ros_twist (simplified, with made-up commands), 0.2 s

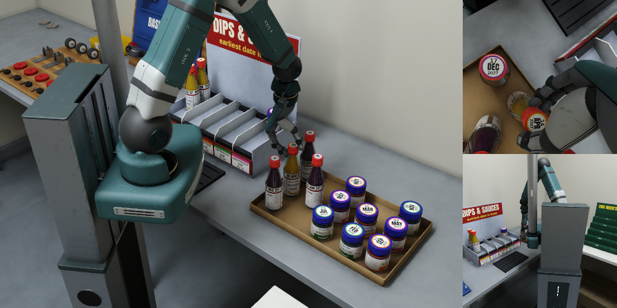R 368 272 165, 55 -24 -80, -74 31 -60, 36, tips 15 19 124, 24 68 126, 6 72 125. Base. Camera 390 -868 963, -14 80 -58, 99 15 -3

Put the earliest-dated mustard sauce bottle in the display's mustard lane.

twist: {linear: {x: 0.000, y: 0.000, z: 0.000}, angular: {x: 0.00, y: 0.00, z: 0.00}}
gripper: {position: 0.018}
thumb: {thumb_x: 0.004, thumb_y: 0.071, thumb_z: -0.009}
index: {index_x: -0.004, index_y: -0.026, index_z: -0.008}
middle: {middle_x: 0.000, middle_y: -0.025, middle_z: -0.011}
cmd_vel: {linear: {x: 0.000, y: 0.000}, angular: {z: 0.00}}
